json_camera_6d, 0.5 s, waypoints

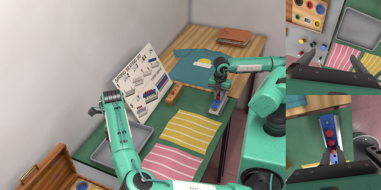R 414 13 1756, 7 78 62, 88 24 -41, 20. L -97 181 1300, 6 78 62, 33 -60 73, 110. Base. Camera 1200, -6 -78 -62
{"right": {"position": [0.414, 0.013, 1.756], "rotation": [0.472, -0.571, 0.672, 0.879, 0.244, -0.410], "gripper": 0.020}, "left": {"position": [-0.097, 0.181, 1.300], "rotation": [-0.940, -0.159, 0.301, 0.335, -0.600, 0.727], "gripper": 0.110}, "base": [0.000, 0.000, 0.000]}

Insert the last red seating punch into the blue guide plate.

{"right": {"position": [0.413, 0.006, 1.750], "rotation": [0.472, -0.570, 0.673, 0.879, 0.244, -0.410], "gripper": 0.036}, "left": {"position": [-0.097, 0.180, 1.300], "rotation": [-0.940, -0.159, 0.301, 0.335, -0.601, 0.726], "gripper": 0.110}, "base": [0.000, 0.000, 0.000]}
